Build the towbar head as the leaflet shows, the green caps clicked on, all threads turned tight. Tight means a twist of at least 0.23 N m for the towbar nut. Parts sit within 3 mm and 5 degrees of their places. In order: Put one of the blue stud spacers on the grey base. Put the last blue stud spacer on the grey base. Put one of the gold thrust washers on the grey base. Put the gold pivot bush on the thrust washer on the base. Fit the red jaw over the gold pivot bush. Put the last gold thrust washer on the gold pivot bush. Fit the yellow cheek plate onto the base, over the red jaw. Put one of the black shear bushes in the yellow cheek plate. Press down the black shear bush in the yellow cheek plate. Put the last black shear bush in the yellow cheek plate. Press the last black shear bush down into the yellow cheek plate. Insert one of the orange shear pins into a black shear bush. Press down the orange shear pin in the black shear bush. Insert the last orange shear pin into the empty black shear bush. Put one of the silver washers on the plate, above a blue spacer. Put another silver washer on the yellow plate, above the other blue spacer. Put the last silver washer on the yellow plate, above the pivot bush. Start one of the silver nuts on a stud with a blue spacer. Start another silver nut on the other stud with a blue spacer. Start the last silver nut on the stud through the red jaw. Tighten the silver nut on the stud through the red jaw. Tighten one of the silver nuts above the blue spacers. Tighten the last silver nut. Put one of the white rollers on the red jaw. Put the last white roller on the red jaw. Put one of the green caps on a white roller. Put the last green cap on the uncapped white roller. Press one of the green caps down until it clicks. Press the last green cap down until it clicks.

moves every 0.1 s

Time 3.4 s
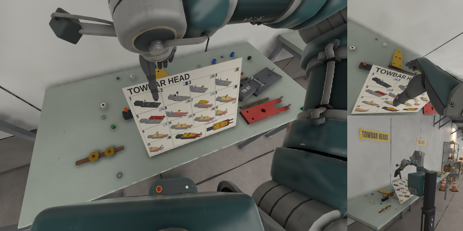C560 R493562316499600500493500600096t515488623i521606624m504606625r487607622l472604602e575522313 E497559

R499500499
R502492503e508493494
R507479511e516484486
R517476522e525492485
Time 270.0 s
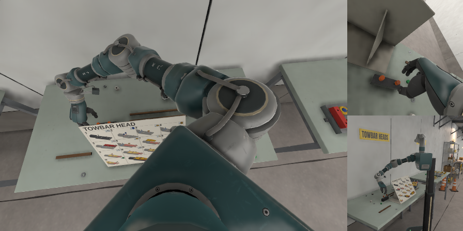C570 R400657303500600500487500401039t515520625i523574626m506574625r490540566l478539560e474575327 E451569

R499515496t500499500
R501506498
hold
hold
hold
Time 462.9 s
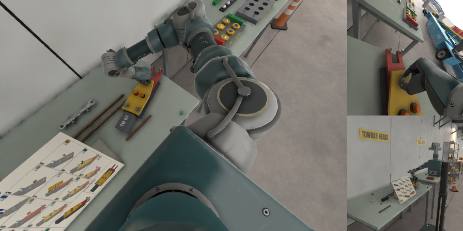C570 R466646357500600500591500540004t516534624i515560626m507545562r490543556l478542551e520568352 E451569

R499498498501556500500e476486499
R500499498500556500500
R500499498500556500500
R500499498500556500500e506509499
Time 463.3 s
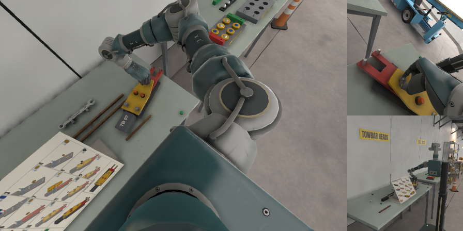C570 R466645357500600500592500461004t516534624i515560626m507545562r490543556l478542551e514566351 E451569

R500499498501555500500
R500499498501555500500
R500499498501555500500
R501499498501556501500
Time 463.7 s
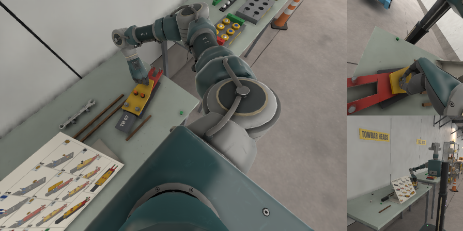C570 R466646357501600500535500406004t516534624i516560626m507545562r490543556l478542551e522569352 E451569

R501499498501556501500
R501499498501555500500t500517494
R501500498500555500500
R501500498501556500500
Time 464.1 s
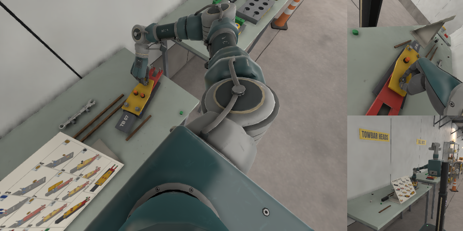C570 R466645357501600500456500410004t514533624i516559626m507545562r490543556l478542551e541568352 E451569

R500500498501556500500
R500499498501543501500
R500499498500522501500
hold
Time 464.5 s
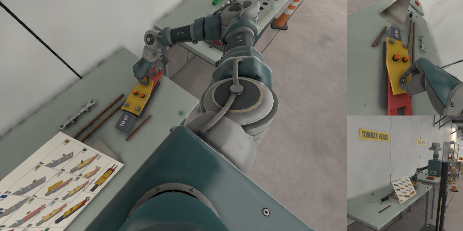C570 R466645357500600499418499442004t513533624i516559626m507545562r490543556l478542551e555566349 E451569

Rt505517494
hold
R500499499501500500500t502509497i501491497
R501499499t499500500i500501500
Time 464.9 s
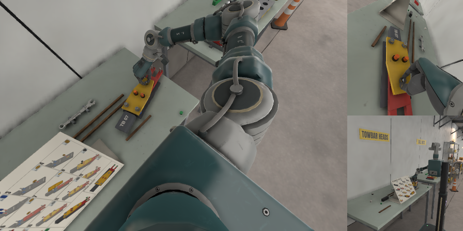C570 R466645357500600500419500442005t514532624i516559626m507545562r490543556l478542551e555566349 E451569

R501499499501488500500t499499500
R501499499500466500500t499499500i500501500
R499499499499450500500t500498500i500501500
R499499499499445500500t500497500i500501500
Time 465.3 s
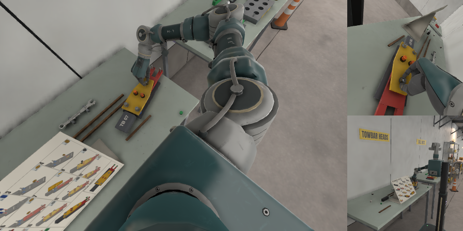C570 R466645357499600500457499410009t513530624i515563626m507545562r490543556l478542551e546568351 E451569

R499499499500444500500t501494500i500505499m500499504r500500503l500499501e448504505
R500499499500444499500i499506499m500500505r500499504l501498505
R500499499500444499500t502498500i500504499m500499508r500498507l500499504
R500499498500444499500i500501500m500500505l500499503
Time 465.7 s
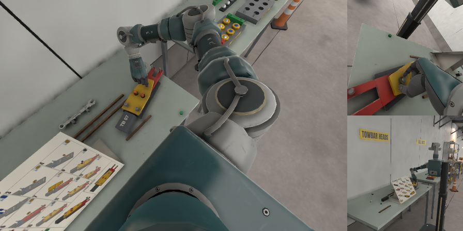C570 R466645357499600500536500407015t514526624i515568625m507544569r490541562l478540555e527570352 E451569

R499499498500444500500t501501500m500501503r500501503l500500502
R500499499500444500500m500500502r500500502
R500499499500444499500t500501500m500500502r500500502l500500502
R500499498500444499500r500499502
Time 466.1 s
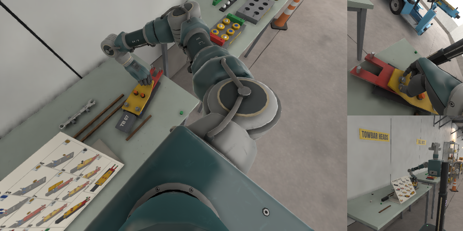C570 R466645357500600499593500462014t515527624i515567625m507544572r490541565l478540557e516568351 E451569

R499499498500444500500m499500502l500500502e492488501
R500499498500444500500
R500499498500445500500r500500501l501500501
R501500498500445500500m500499501
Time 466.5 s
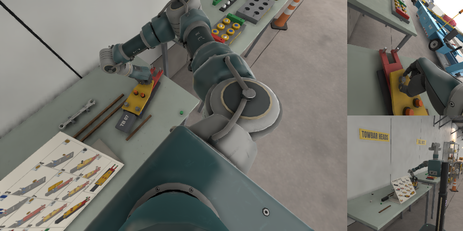C570 R466645357500600500591500541014t515527624i515567625m506544573r490540566l478540559e515563352 E451569

R500500498500445500500l501499501
R500499498499445500500
R500499498499444500500e528484504
R501499498500444501500
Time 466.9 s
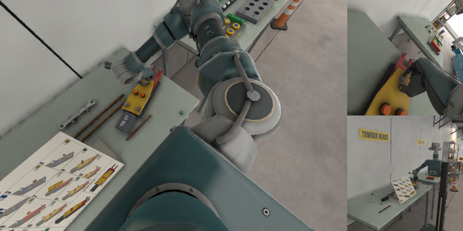C570 R466645356500600500532500595013t515527624i515567625m506543574r490540566l479539560e524557354 E451569

R501500498500445501500
R501500498499445500500e552495498
R500500499499445500500e557504493
R501499500500445501500e559506489
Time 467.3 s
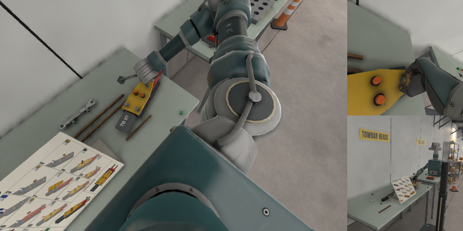C570 R466646356501600499454501589013t515527624i515567625m506543574r490540566l479539560e544555353 E451569

R501499500500447501500
R501499500499452501500
R500500501499458501500
R499499501500473501500
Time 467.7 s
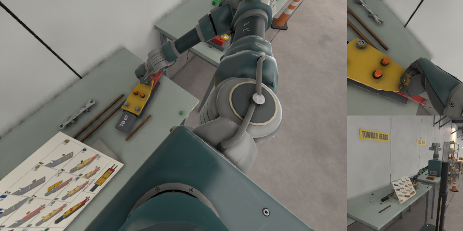C570 R466645356501600500409501542013t515527624i515567625m506543574r490540566l479539560e558552350 E451569

R499499501500489501500
hold
hold
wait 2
Rt500504500i500496500
